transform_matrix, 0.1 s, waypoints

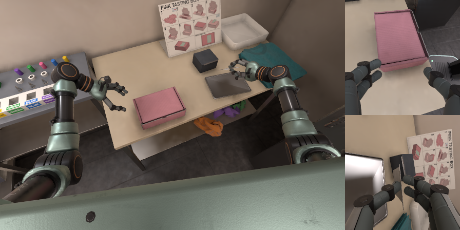R 680 -393 162, 77 41 -50, 53 3 85, 3, tips 0 -10 145, 12 9 146, -12 10 147. L 551 162 159, -1 -64 -76, -100 0 2, 74, tips 0 46 146, 12 -45 146, -12 -45 147. Base. Camera 120 -8 747, 48 -6 -87, -13 -99 0
right matrix: -0.360 0.530 0.768 0.680 0.913 0.032 0.406 -0.393 0.191 0.847 -0.496 0.162; gripper: 0.003; thumb: 0.000 -0.010 0.145; index: 0.012 0.009 0.146; middle: -0.012 0.010 0.147
left matrix: 0.009 -1.000 -0.014 0.551 -0.764 0.002 -0.645 0.162 0.645 0.017 -0.764 0.159; gripper: 0.074; thumb: 0.000 0.046 0.146; index: 0.012 -0.045 0.146; middle: -0.012 -0.045 0.147
base: 0.000 0.000 0.000

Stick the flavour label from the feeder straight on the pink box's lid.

right matrix: -0.354 0.529 0.772 0.680 0.916 0.027 0.401 -0.393 0.191 0.848 -0.494 0.162; gripper: 0.001; index: 0.012 0.008 0.146; middle: -0.012 0.009 0.147
left matrix: 0.005 -1.000 -0.010 0.550 -0.765 0.002 -0.645 0.162 0.645 0.011 -0.764 0.159
base: 0.000 0.008 -0.017
